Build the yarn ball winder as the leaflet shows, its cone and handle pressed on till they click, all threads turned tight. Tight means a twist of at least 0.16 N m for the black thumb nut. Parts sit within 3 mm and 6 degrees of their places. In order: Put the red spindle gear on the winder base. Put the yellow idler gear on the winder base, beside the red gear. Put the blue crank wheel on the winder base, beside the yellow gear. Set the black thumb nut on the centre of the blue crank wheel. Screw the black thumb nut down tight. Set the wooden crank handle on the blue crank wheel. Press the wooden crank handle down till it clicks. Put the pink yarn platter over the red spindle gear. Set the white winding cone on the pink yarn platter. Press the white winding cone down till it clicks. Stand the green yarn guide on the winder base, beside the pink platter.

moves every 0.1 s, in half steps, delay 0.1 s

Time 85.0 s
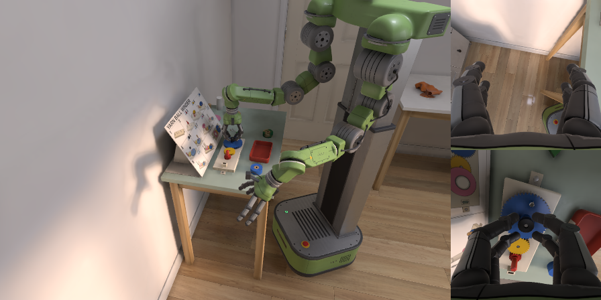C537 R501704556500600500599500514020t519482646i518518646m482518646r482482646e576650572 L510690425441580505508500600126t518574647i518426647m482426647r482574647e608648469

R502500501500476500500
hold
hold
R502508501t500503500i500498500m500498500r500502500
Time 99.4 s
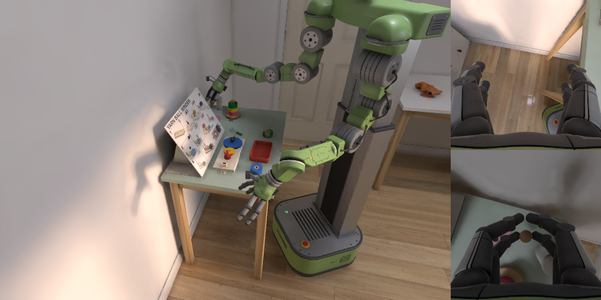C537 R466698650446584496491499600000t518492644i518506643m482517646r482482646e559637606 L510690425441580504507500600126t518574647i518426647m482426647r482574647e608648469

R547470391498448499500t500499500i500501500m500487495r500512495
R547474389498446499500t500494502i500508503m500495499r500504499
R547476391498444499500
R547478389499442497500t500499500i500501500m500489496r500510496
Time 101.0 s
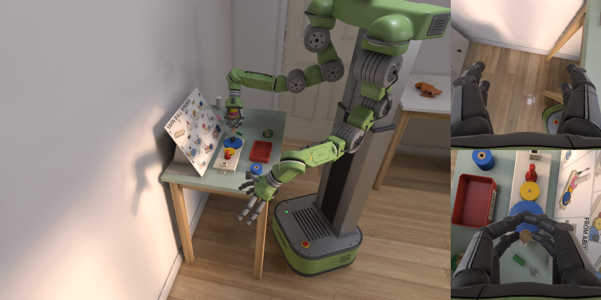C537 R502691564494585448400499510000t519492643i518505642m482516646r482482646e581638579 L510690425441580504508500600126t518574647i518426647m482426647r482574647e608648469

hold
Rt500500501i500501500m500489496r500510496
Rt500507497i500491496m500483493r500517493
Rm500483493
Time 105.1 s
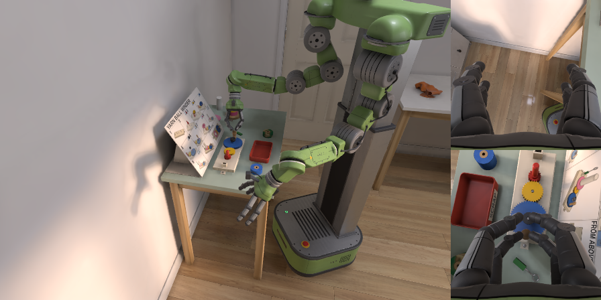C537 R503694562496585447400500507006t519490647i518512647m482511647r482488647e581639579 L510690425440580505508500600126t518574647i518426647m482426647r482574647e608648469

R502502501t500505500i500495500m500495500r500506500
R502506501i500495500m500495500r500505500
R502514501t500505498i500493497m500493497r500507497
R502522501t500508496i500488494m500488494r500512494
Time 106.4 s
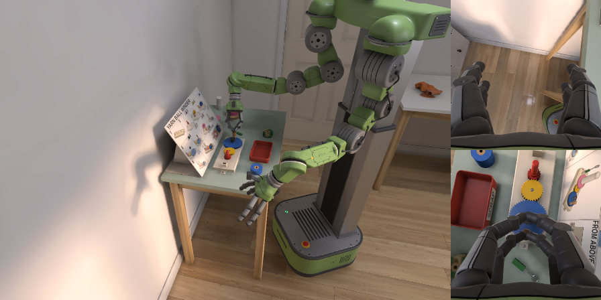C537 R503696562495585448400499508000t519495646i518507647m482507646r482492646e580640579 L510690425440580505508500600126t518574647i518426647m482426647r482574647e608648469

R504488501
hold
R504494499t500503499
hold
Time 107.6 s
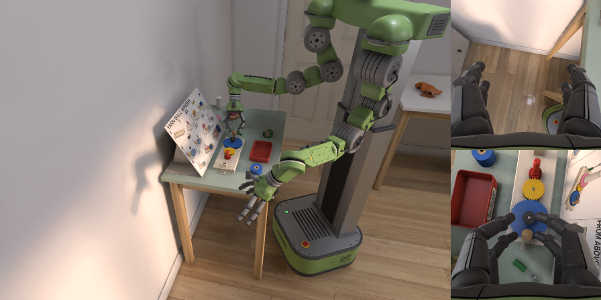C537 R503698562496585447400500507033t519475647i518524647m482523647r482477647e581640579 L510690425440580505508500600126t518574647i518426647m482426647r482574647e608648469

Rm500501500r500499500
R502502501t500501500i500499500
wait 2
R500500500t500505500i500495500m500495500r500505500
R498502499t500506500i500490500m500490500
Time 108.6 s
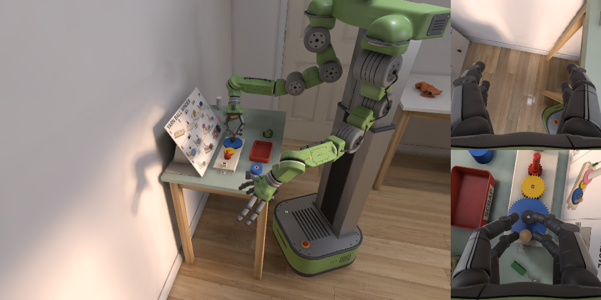C537 R503700562496585447400500507019t519483647i518518646m482518647r482481647e580642579 L510690425441580505508500600126t518574647i518426647m482426647r482574647e608648469

R502498501t500504498i500493497m500491497r500508497
R502496501t500507497i500489496m500486495r500513495
R502494501t500506497i500490496
R502492501
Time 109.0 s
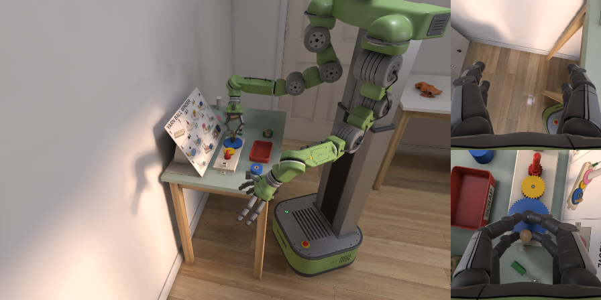C537 R503700562496585447400500507006t519489645i518510644m482517646r482482646e580641579 L510690425441580505508500600126t518574647i518426647m482426647r482574647e608648469

R502492501i500498499
R502492501r500512495
hold
hold
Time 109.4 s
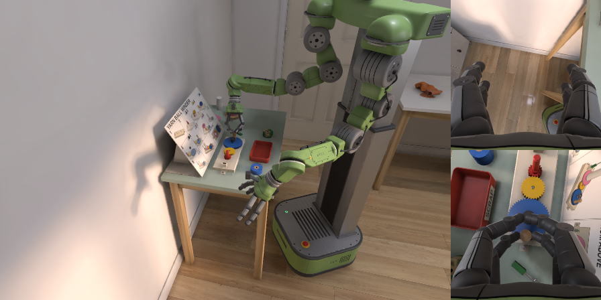C537 R503699562496585447400500507000t519491643i518506642m482516646r482482646e581641579 L510690425441580504508500600126t518574647i518426647m482426647r482574647e608648469

hold
R502494501t500499500i500501500m500489495r500510496
Rt500493502i500508502m500497498r500503498
Rt500487503i500516504m500505500r500496500
Rt500486503i500517504m500508501r500493501
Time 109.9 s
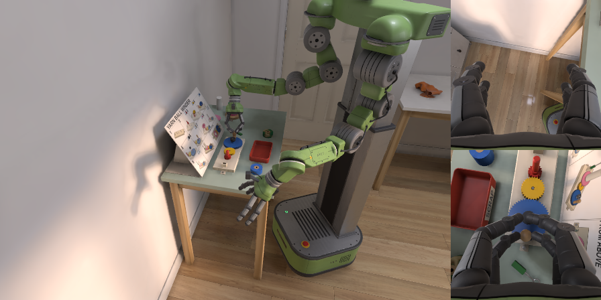C537 R503699562496585447400500507007t519487644i518510643m482517646r482482646e581641579 L510690425441580505508500600126t518574647i518426647m482426647r482574647e608648469

Rm500508501r500493501
R502496501
R502484501m500502500r500498500
R502474501
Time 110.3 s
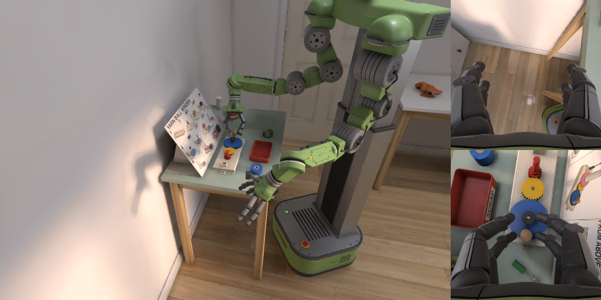C537 R503698562496585447400500507032t519476647i518524647m482525647r482475647e581641579 L510690425440580505508500600126t518574647i518426647m482426647r482574647e608648469

R502480501
hold
hold
hold
Ri500501500
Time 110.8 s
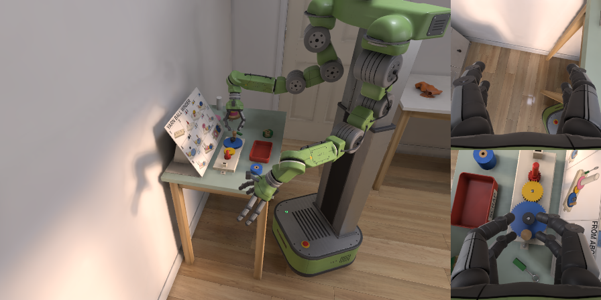C537 R503695562496585447400500507033t519475647i518524647m482525647r482475647e581639579 L510690425441580505508500600126t518574647i518426647m482426647r482574647e608648469

Rt500493502i500508502m500507502r500493502
Rt500477504i500523504m500523504r500477504
Rt500463502i500539502m500539502r500462502
Rt500464499i500540498m500540498r500460498
Rt500473496i500528496m500528496r500472496
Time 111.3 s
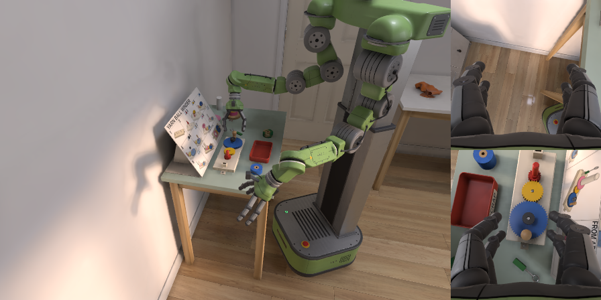C537 R503695562496585447400500507092t519446651i518554651m482554651r482447651e581639579 L510690425440580505508500600126t518574647i518426647m482426647r482574647e608648469

hold
Rt500493498m500505498r500495498
Rt500498499
R501496504500502500500t500506500i500498500m500498500r500502500
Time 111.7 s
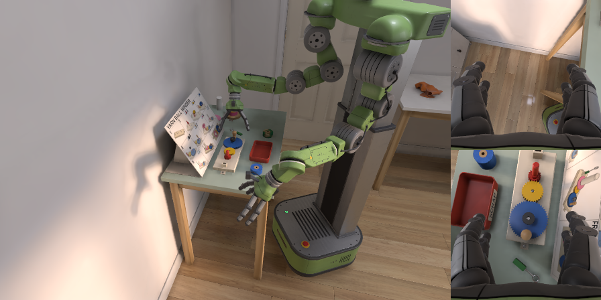C537 R503695562496585447400500507126t519425647i518574647m482574647r482426647e581639579 L510690425441580505508500600126t518574647i518426647m482426647r482574647e608648469

R493490521504514495500t500513500i500492500m500492500r500508500
R483480539508528490500t500512500i500489500m500489500r500511500
R475474557511544487500t500509499i500490499m500490499r500510499
R469470568511554485500t500506499i500490499m500490499r500510499
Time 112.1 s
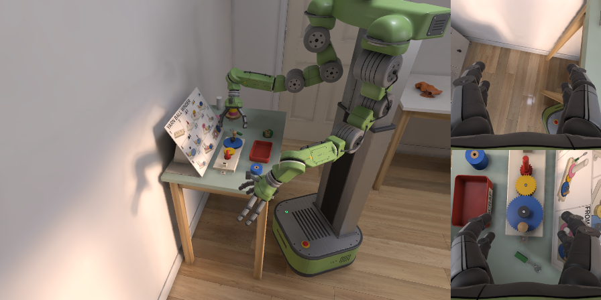C537 R500692568493587451402505521110t519438647i518564647m482564647r482436647e580638580 L510690425440580505508500600126t518574647i518426647m482426647r482574647e608648469

R469472570513560485500t500505500i500490500m500489500r500511500
R469474568513562485500t500505500i500489500m500488500r500512500
R470476564515564488500t500505500i500495500m500495500r500505500
R472476565513564492500t500507500i500496500m500496500r500504500
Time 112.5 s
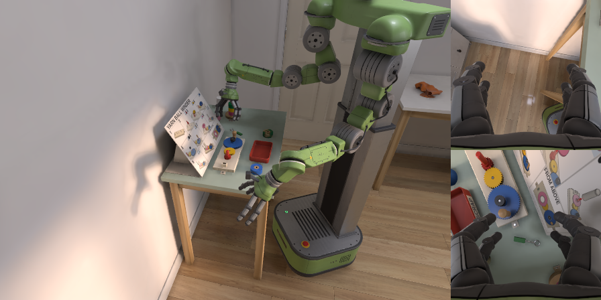C537 R493687583484592464422511562090t519445646i518551647m482551647r482449647e577634582 L510690425440580505508500600126t518574647i518426647m482426647r482574647e608648469

R472478565512564496500t500498500i500497500m500496500r500504500
R471480562511564497500t500501501i500490500m500489500r500511500
R471482562513564500500t500501500i500498500m500499500r500501500
R470484564512564502500t500504500i500498500m500499500r500501500
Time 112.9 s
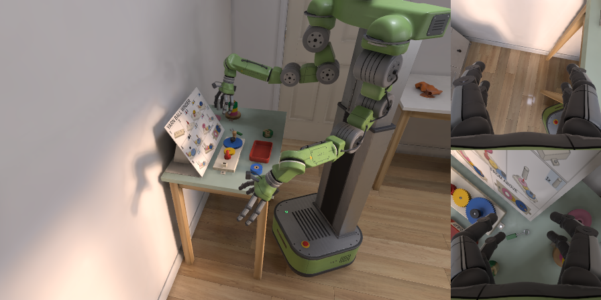C537 R486683597475595481460507591082t519448647i518545647m482544647r482456647e575631583 L510690425440580505508500600126t518574647i518426647m482426647r482574647e608648469

R470484566511564506500t500504500i500503500m500504500r500496500
R469486568510564508500m500503500r500497500
R468488572511564512500t500501500
R465492575511564516500
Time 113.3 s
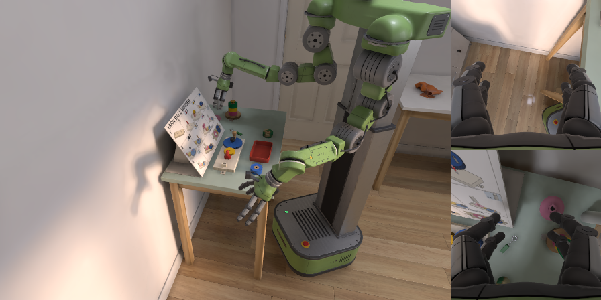C537 R480680612468595502506500600079t519452647i518547647m482547647r482453647e572630585 L510690425440580505508500600126t518574647i518426647m482426647r482574647e608648469

R464500579510562520500
R462510582510560522500
R465542575509556524500
R472576560509548524500
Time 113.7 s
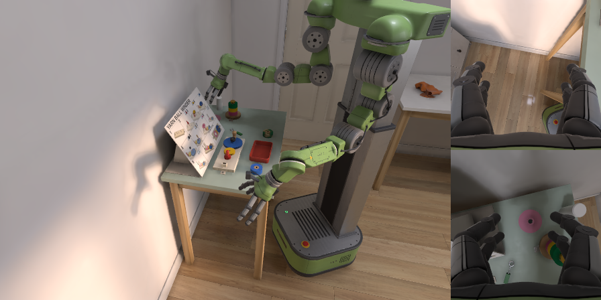C537 R471681630461589524549498587080t519452647i518547647m482548647r482452647e568632587 L510690425440580505508500600126t518574647i518426647m482426647r482574647e608648469

R487604534507528517500
R497614509
R503604499
R503576497
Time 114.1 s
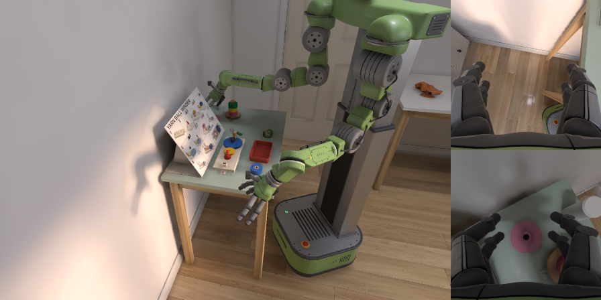C537 R468702636458584534564500577080t519452647i518547647m482548647r482452647e566639588 L510690425441580504508500600126t518574647i518426647m482426647r482574647e608648469

R505542497
R503514497
R503502497500500500500
hold
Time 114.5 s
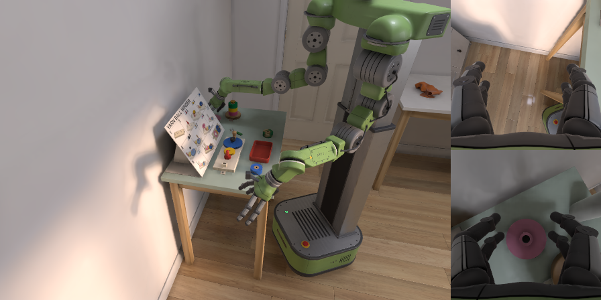C537 R468710636458584535564500577080t519452647i518547647m482548647r482452647e566643588 L510690425441580504508500600126t518574647i518426647m482426647r482574647e608648469

hold
R502508501t500503500i500498500m500498500r500502500
R502520501t500508494i500492494m500492494r500508494
R503528499t500512489i500488489m500488489r500512489
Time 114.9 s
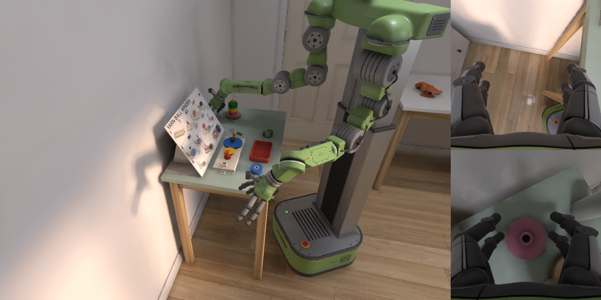C537 R468711636458584534564500577077t519454647i518546647m482547647r482453647e565643588 L510690425441580504508500600126t518574647i518426647m482426647r482574647e608648469

R501528498t500511487i500488485m500487485r500513485
R503524499t500511489i500489489m500489489r500511489
R502514501t500508494i500490494m500490494r500511494
R502506501i500490498m500490498r500510498
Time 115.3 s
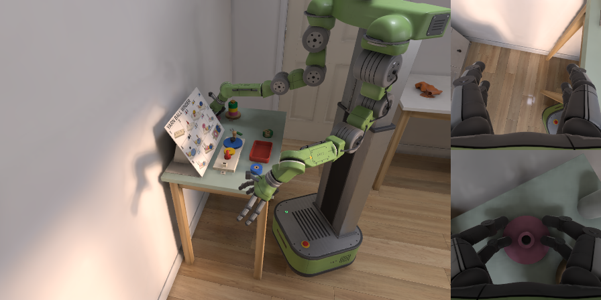C537 R468717636458584534564500577045t519469632i518530631m482530631r482470631e565644588 L510690425441580504508500600126t518574647i518426647m482426647r482574647e608648469

Rt500503500i500488500m500488500r500512500
Rt500504500i500488500m500488500r500511500
Rt500505500i500495500m500495500r500505500
Rt500509500i500496500m500501500r500499500
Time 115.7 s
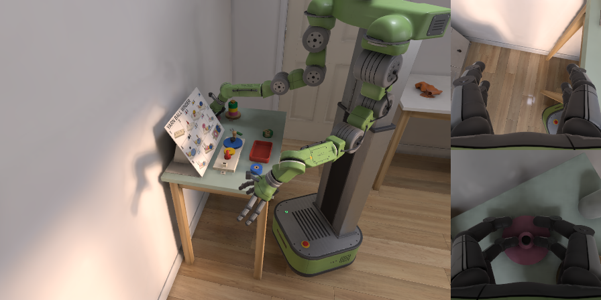C537 R468717636458584534564500577026t519475631i518517631m482519631r482481631e564645588 L510690425440580505508500600126t518574647i518426647m482426647r482574647e608648469

Rt500503499i500499499m500498499r500502499
Ri500495498m500494498r500506498
Rt500501498i500492496m500490496r500510496
Rt500504497i500489494m500486494r500514494
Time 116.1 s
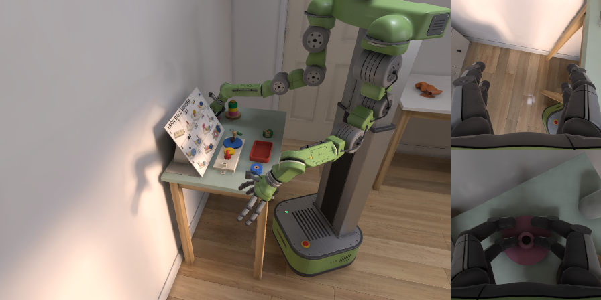C537 R468717636458584534564500577018t519479630i518513630m482519630r482481630e564645588 L510690425441580505508500600126t518574647i518426647m482426647r482574647e608648469

R502496501
R503472499i500495498r500513494
R502442501i500499500
R500408500
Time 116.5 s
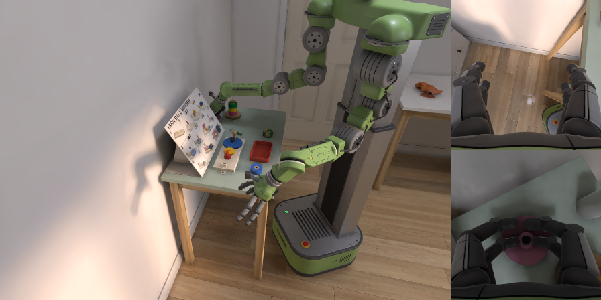C537 R468714636458584534564500577005t519483627i518504625m482518631r482482630e565644588 L510690425441580504508500600126t518574647i518426647m482426647r482574647e608648469

R503386499
R503372492497498497500
R504376482494494492500
R511396449489488484500
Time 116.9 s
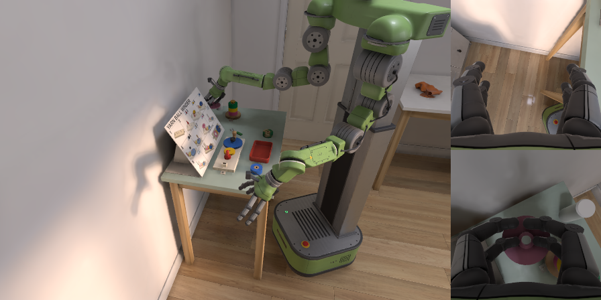C537 R469690635459585533563500578005t519483627i518504625m482518631r482482630e567638587 L510690425440580504508500600126t518574647i518426647m482426647r482574647e608648469

R516422413483482475500e487460489
R520448389482478473500e482476486
R522466381484476472500e481486481
R524482375486474472500
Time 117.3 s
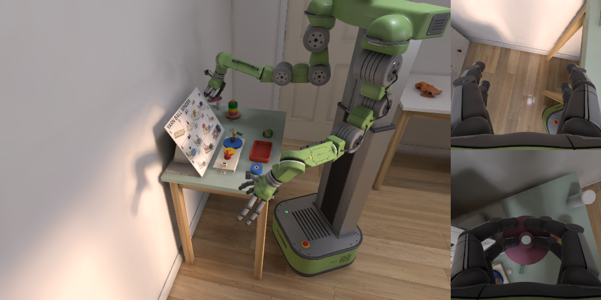C537 R472676616469593519552500586005t519483627i518504625m482518631r482482630e565631585 L510690425441580504508500600126t518574647i518426647m482426647r482574647e608648469

R523488373487474477500
R525498373489472482500
R527504374494472487500
R527512372497472495500
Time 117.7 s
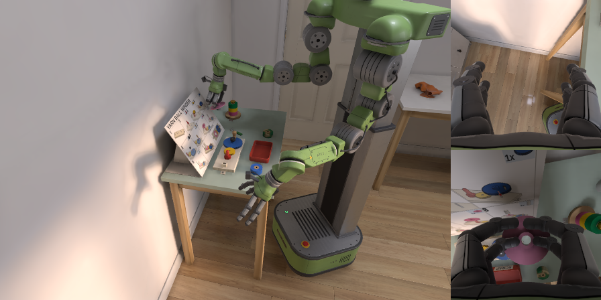C537 R477675589481598507534500594005t519483627i518504625m482518631r482482630e564627579 L510690425441580504508500600126t518574647i518426647m482426647r482574647e608648469

R527516372499472502500
R529522373501472511500
R529528375501472517500
R529536379501474523500
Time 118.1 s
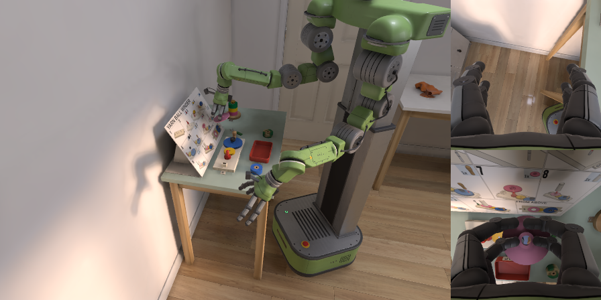C537 R482679562476597504515499599005t519483627i518504625m482518631r482482630e571629573 L510690425441580504508500600126t518574647i518426647m482426647r482574647e608648469

R528544383499476529500
R529554387498476531500
R526558395498478531500
R520560414498482527500
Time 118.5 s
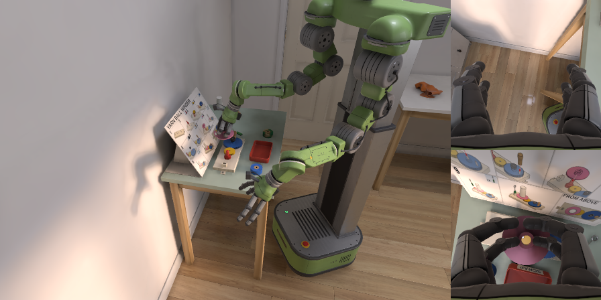C537 R487688537457590499497499600005t519483627i518504625m482518631r482482630e583637570 L510690425440580505508500600126t518574647i518426647m482426647r482574647e608648469

R514554437497486522500
R509532467
hold
hold
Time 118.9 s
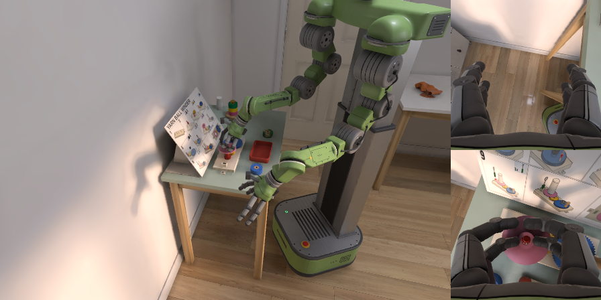C537 R489697526446584495489499599005t519483627i518504625m482518631r482482630e588643570 L510690425441580505508500600126t518574647i518426647m482426647r482574647e608648469

Re501546503
hold
hold
R499510502
R499522502
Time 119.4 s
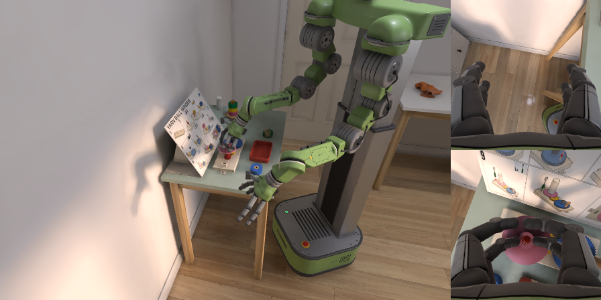C537 R489697526446584494489500599005t519483627i518504625m482518631r482482630e588643571 L510690425440580505508500600126t518574647i518426647m482426647r482574647e608648469

R499522502
R501520503
R501524503
R502528501
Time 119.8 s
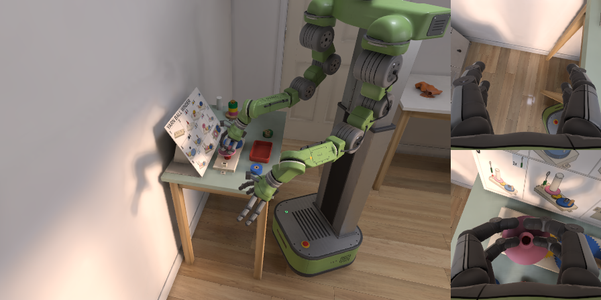C537 R488702526446584495489500599005t519483627i518504625m482518631r482482630e588644570 L510690425441580505508500600126t518574647i518426647m482426647r482574647e608648469

R502526501
R502522501
R501514503
hold
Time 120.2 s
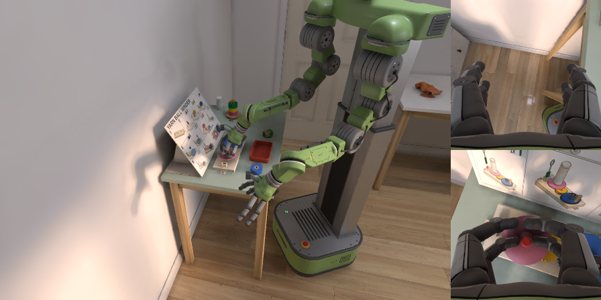C537 R488707526446584495489500599005t519483627i518504625m482518631r482482630e587646570 L510690425440580505508500600126t518574647i518426647m482426647r482574647e608648469

hold
Rt500499501i500502501m500489494r500511495
R502498501t500494502i500512504m500498497r500502498
Rt500488504i500522505m500509499r500491500
Rt500487504i500524504m500512500r500487500
